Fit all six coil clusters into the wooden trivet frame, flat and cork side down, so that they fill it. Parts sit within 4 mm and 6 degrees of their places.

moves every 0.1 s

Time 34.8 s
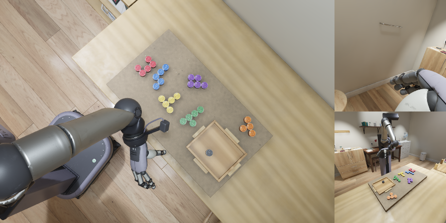C583 R496691235553579470468486406081t513490603i518589604m503590605r489590602e435610240

R499499500
Rm500499500
Ri498500500m500484499r500491501
Ri496500500m500463488r500464495
Ri496500500m501452468r502446473
Ri497500500m502463463r502455456
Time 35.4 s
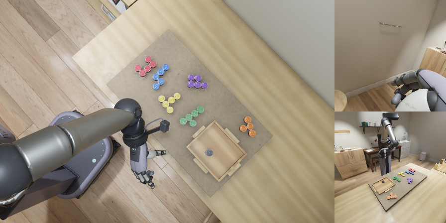C583 R496691235553579470468486406065t513490603i514589604m504546586r490545589e435610240

Rm502482472r502478459
Rr501496477
Rm500498494
Rm500500496r500500497
Rm500500496 B500496500
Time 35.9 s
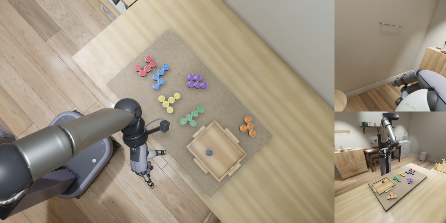C583 R496691235553579470468486406060t513489603i513589604m505536564r492534556e435610240

B500486500
R500500500 B500471500
B501458500
B501447499
B501441499
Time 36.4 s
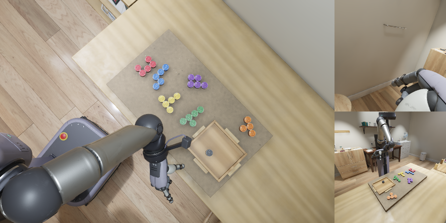C583 R512691223553579470467486406061t513489603i513589604m505536562r491534555e449610230

B501439499
B501440500
B500445500
B500454500
B500466499
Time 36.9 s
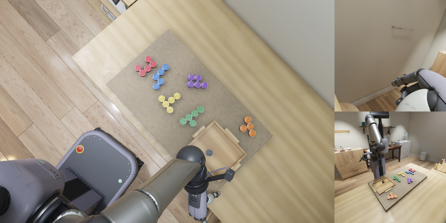C583 R535691206553579470467486406061t513489603i513589604m505536562r491534555e473610212

B500479499
hold
hold
hold
hold
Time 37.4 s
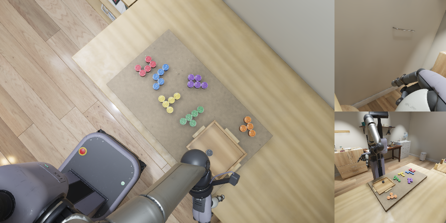C583 R538690204553579469467486407061t513489603i513589604m505536562r491534555e477610209

hold
hold
hold
hold
R497499510498497499500t500505501i500495501
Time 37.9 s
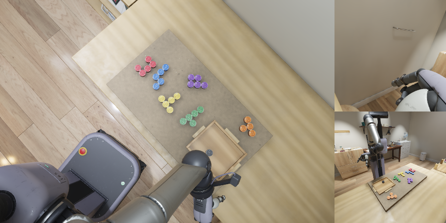C583 R538691203553579470467486407061t513489603i513589604m505536562r491534555e478610209

R496500521496494498500t500512501i500489501
R493501535493489497500
R491501545492484496500t500506500
R489502549492481496500t500505500i500496500
R488502549492479495500t500505501i500494501
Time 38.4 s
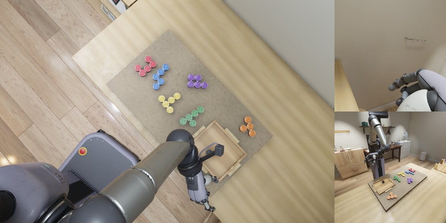C583 R536691220563573473485478404042t513502604i513577605m505536562r491534555e475612219

R487503547493478495500t500502500i500498500
R487504545494477495500t500501500
R487505542496476496500
R487505538497476497500
R487506535498476497500
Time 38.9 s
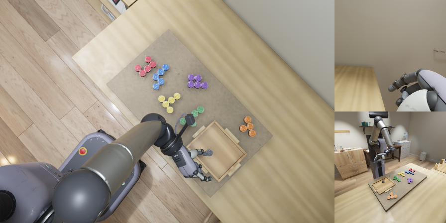C583 R531693239574567492517470406039t513504605i513575605m505536562r491534555e467613229

R486506533499476498500
R486507531500476498500
R486507530500476499500
R486508527500476500500
R486509526501476500500
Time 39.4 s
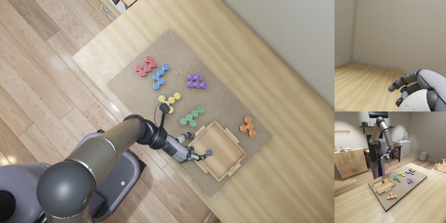C583 R525697252573566518548469418039t513504605i513575605m505536562r491534555e461613233

R486509524501476501500
R487510523501476502500
R487510522501476503500
R486510521501476503500
R486510520501476503500
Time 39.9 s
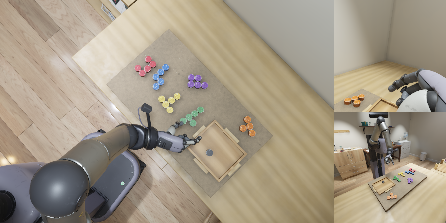C583 R519701263560567544575472440039t513504605i513575605m505536562r491534555e458613233

R486511520501476504500
R487511519500476504500
R487512518499476505500
R487511518499476505500
R487511518499476505500
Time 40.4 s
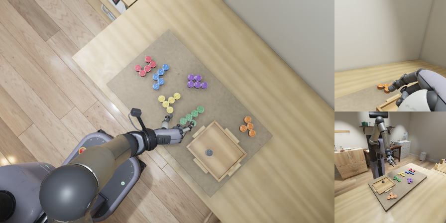C583 R513706271539570559592477467039t513504605i513575605m505536562r491534555e462613231

R487511517499476505500
R487511516498476505500
R487512516497476505500
R487512516497476505500
R487511516497476504500
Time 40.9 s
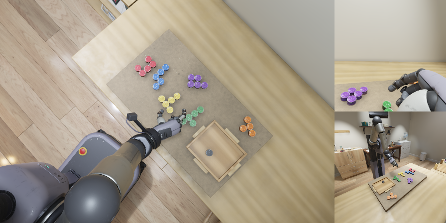C583 R507712279508575566599484506039t513504605i513575605m505536562r491534555e472614227

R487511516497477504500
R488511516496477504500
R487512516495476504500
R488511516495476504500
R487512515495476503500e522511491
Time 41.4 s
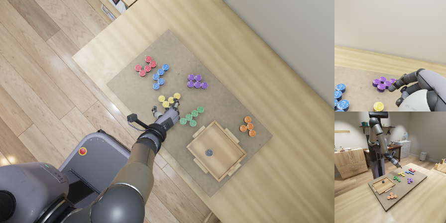C583 R501717285483578560592491537039t513504605i513575605m505536562r491534555e482617222

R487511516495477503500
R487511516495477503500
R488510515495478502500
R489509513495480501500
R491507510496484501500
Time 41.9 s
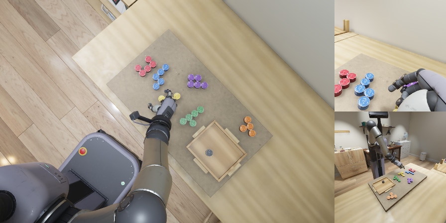C583 R495722291462582543573498568039t513504605i513575605m505536562r491534555e491623219

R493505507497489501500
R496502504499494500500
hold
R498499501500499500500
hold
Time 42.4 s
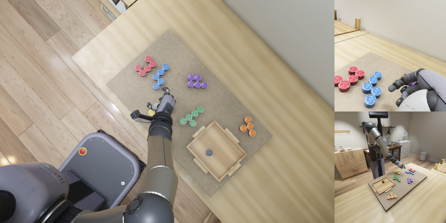C583 R494723292458582539568500573039t513504605i513575605m505536562r491534555e495626217

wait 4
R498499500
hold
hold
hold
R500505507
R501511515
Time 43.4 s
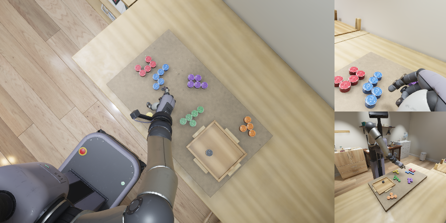C583 R493723292458582539568500573039t513504605i513575605m505536562r491534555e495627218

R503516524
R504519528
R504518528501500500500
R503517524
R502514518
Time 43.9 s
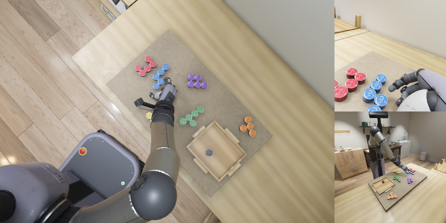C583 R495731304458582539568500574039t513504605i513575605m505536562r491534555e496635227

R501512511
R500511506
R499511502
R499510501
R499508500
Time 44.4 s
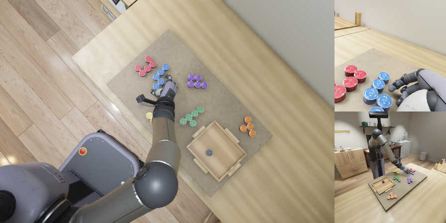C583 R496736307458582539568500574039t513504605i513575605m505536562r491534555e497640231

hold
R499502500
hold
Rt500503500i500494500
Rt500504500
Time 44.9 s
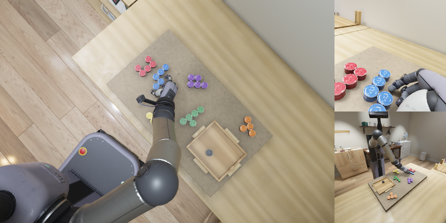C583 R496738307458582539568500574038t513504605i513574605m505536562r491534555e497641232

Ri500494500
Rt500503500i500494500
Rt500503500
Rt500503500i500495500
Rt500502500i500497500
Rt500507500i500493500m500500498r500500498
Rt501512499i501489499m500500497
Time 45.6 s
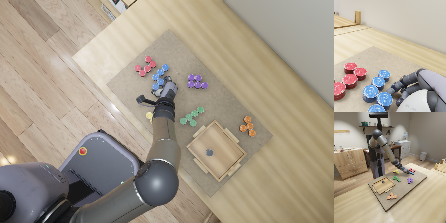C583 R496738307458582539568500574031t513508605i513566605m505536561r491534554e497641232

Rr500500497
R499499500t501513499i501488499m500500497
R499497500t500512499m500500497r500500498
R499494500i500488498r500500498
R499488500m500500497r500500498
R500484499
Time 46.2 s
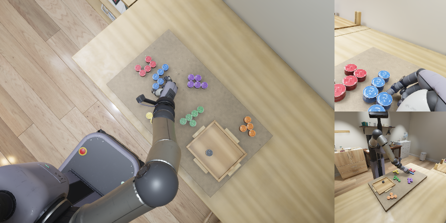C583 R496736307458582539568500574030t513509605i512566605m505536557r491534551e497640231

R503481495500503500500m500500497r500501498
R506481491500507500500
R511482485500513500500
R516483480500517500500m500501499r500501498
R520486475500521500500
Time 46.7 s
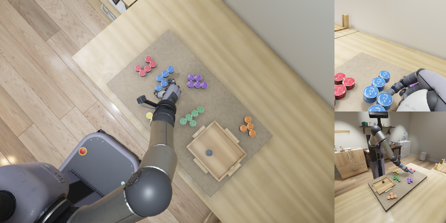C583 R500729302463582544576500564030t513509605i512566605m505536554r491535549e493631228

R523488473500523500500
R523490473500524500500
R523492473501524500500e480485505
R523493473501523500500
R523494473500523500500
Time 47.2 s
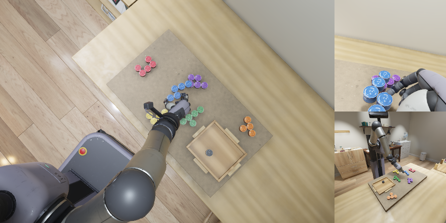C583 R509725292478581554593500538030t513509605i512566605m505537553r491535547e485624229

R523495473500523500500
R522497473500524499500
R522498473500524499500
R522499474500524500500
R523500474500524500500
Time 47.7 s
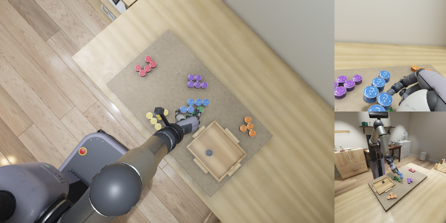C583 R522723280500581559600500500030t513509605i512566605m505537553r491535547e479621232

R522502474500523500500
R522504474500523500500
R522505475500524499500t499512499i502488499r500501499
R523506474500524499500
R523506475500524499500
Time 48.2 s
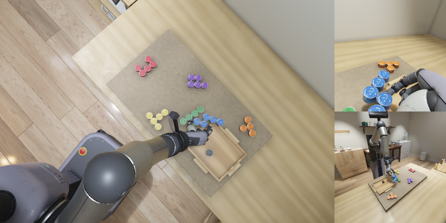C583 R533725268521580556594500465030t511509605i513566606m505537553r491536547e476623237

R523507474500523500500
R522508475501523500500
R521508476500522500500
R519507479500520499500
R515505485500516499500
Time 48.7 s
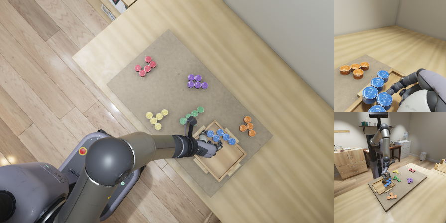C583 R543729258538580546577500437030t511509605i513566606m505537553r491536546e475629244

R509504489500511499500t502512499i501488498
R505502494500506500500
hold
R500499499500501500500
hold
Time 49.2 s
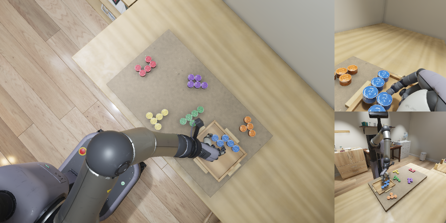C583 R546730255542580542571500429030t512509605i513566606m505537553r491536546e474632247

hold
hold
hold
R499503500500501499500e499505505
R499507500500502499500e500508506
R499508500e501509506
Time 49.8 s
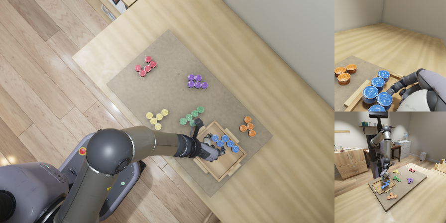C583 R546732255544580542569500428030t512509605i513566606m505537553r491536546e474633248

R499507500
R499506500
R499506500
R499506500
R499505500
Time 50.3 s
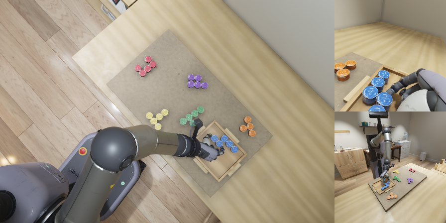C583 R546735255544580542569500428030t512509605i513566606m505537553r491536546e475636249

R499504500
R499503500
hold
R500500501
R501499502
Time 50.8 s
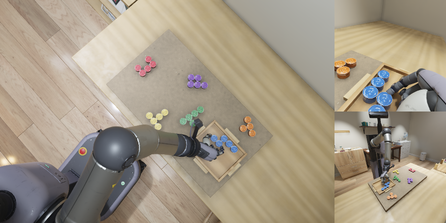C583 R547736255544580542569500428030t512509605i513566606m505537553r491536546e476637249

R501499502
R501500502
hold
R500499501t502513499
hold
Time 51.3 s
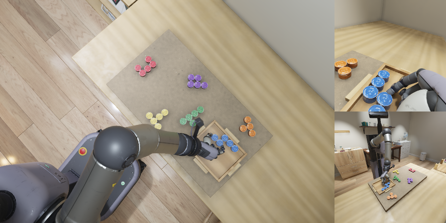C583 R547736255544580541569500428030t512509605i513566605m505537553r491536546e476638250

hold
hold
Rt501509499i500491499
Rt500503500i500497500
Rt500499500i500501500
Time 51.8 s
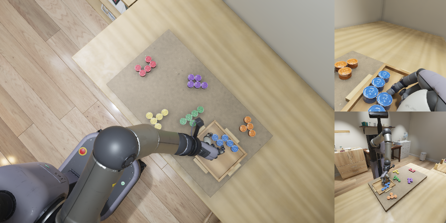C583 R547736255544580542569500428032t512507605i512567606m505537553r491536546e476637250

Rt500498500i501502500
Rt500497500i500503500
Rt500496500i500504500
Ri500503500
Rt501500500i500503500m500499504r500499504
Rt500502500i500502500m500499506r500497505
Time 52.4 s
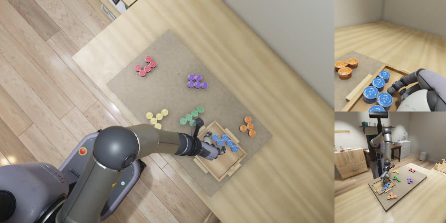C583 R547736255544580542569500428038t512504605i513571606m505537554r491536547e476637250

R499496500m500499506r500498506
R499493500t500501500m500500505r500499505
R499489500m500500504r500500504
R499487499t500498500i500502500
R499486498500497499500
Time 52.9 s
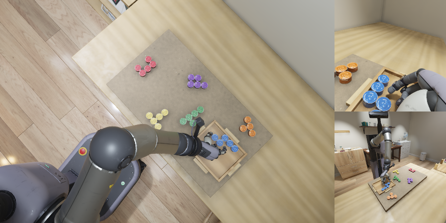C583 R547733255544580542569500428037t512505605i512573606m505536562r491534555e475635249

R498486497500493497500
R497486496500488495500
R496488496500483494500
R496489496500480493500
R496491496501478493500
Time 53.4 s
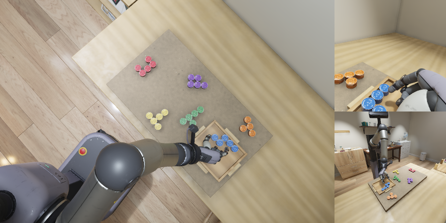C583 R547728254541577549581494441039t512504605i512574606m505536562r491534555e480629241

R498492496501477493500
R499493496502477493500
R501494497502477493500
R503495498502477494500
R507496500502476496500e522504472
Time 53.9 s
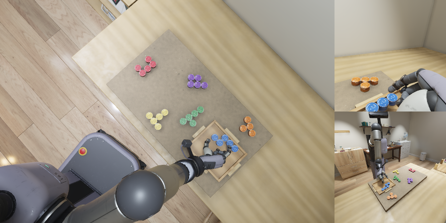C583 R547725253528572564596486474039t512504605i512574606m505536562r491534555e490628228

R512498502501476498500
R518500505500476500500
R525502508499476501500
R532504512497477504500
R538507516494478506500
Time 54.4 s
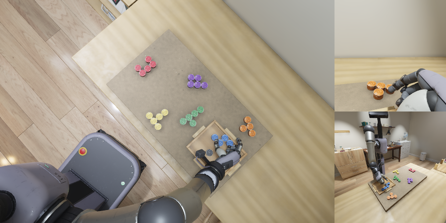C583 R555726256505572569599487506039t512504605i512574606m505536562r491534555e500632216

R543509519491480507500e522527478
R544509518490484507500e520532488
R538508514490489505500e515530501
R529505510493493503500e509524509
R516502507496496502500e505515509
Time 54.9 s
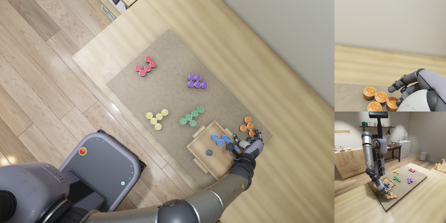C583 R571730262484579559596499529039t512504605i512574606m505536562r491534555e507643211

hold
hold
hold
hold
R502502505
R505505509
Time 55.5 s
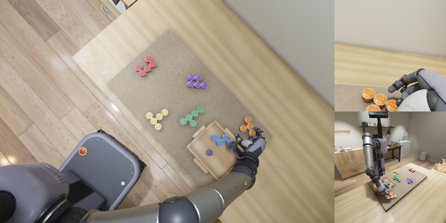C583 R573730264482580557595500530039t512504605i512574606m505536562r491534555e508646213

R506508511
R505511509
R503512506
R501512503
R500510501
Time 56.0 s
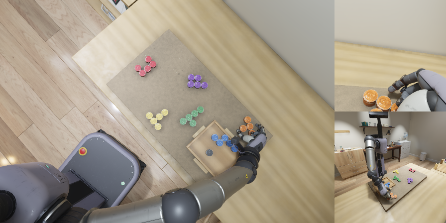C583 R575735267482580557595500530039t512504605i512574606m505536562r491534555e509652216

R499508500499500499500
R499505500
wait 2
Rt500503500i500497500
Rt500504500
Ri500496500
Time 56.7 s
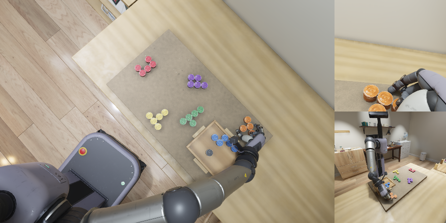C583 R575738267482580557595500530035t512506605i512572606m505536562r491534555e510654217

Rt500504500i500496500
Ri500496500
Rt500503500i500496500
Rt500499500i500501500
Rt501503500i501496500
Rt501508499i501492499m500500498r500500498
Rt501511499i501488499m500500497
R499498500r500500498
